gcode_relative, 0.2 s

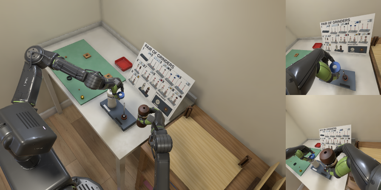R 499 -74 280, -11 81 -57, 99 15 1, 41, tips 15 17 124, 24 73 126, 6 73 125, -10 43 56, -22 42 51. L 515 130 225, 20 -31 -93, -85 -53 0, 24, tips 15 -19 124, 16 -70 125, 6 -45 63, -10 -42 56, -22 -42 51. Base. Camera 82 -447 1113, 46 44 -78, 75 -65 7

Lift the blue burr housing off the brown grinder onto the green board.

T1 G91 G1 X-0.1 Y1.1 Z0.1 A0.0 B0.0 C0.0 S26.6
T2 G91 G1 X-6.2 Y44.9 Z1.4 A-0.5 B0.0 C-3.3 S8.3
